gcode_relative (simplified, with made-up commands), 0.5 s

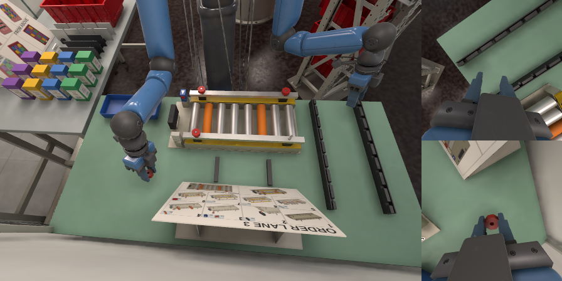R 563 -334 97, 30 -8 -95, 83 -47 30, 29. L 396 437 128, 25 18 -95, 57 -82 0, 41. Base. Camera 777 -104 730, -44 0 -90, 12 99 -6

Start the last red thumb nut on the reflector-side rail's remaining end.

T1 G91 G1 X-10.2 Y151.8 Z9.3 A-11.6 B-0.6 C28.1 S18.6
